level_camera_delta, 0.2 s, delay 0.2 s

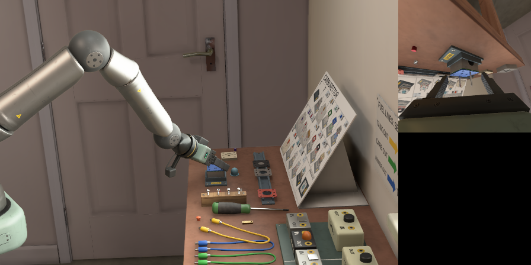R 7 791 1831, 58 63 52, -67 0 74, 80. Base. Camera 845, -2 35 94, 100 5 0

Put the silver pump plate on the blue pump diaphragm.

R499473508497502503500 B500500500
